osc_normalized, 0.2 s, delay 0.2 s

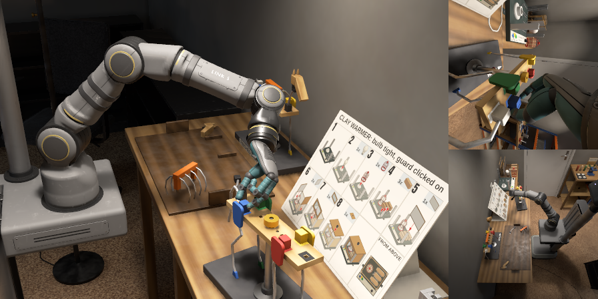R 379 -363 215, -68 -16 -71, 21 -98 1, 15, tips 13 20 104, 13 59 105, 5 36 62. Base. Camera 51 -1193 761, 29 85 -44, 95 -32 0

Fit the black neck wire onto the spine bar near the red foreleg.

[0.113, 0.096, 0.042, -0.008, -0.038, 0.045, 0.62, 0.000, 0.000, 0.000, 0.000, 0.000, 0.000, 0.000, 0.000, 0.000, 0.000, 0.000, 0.000]
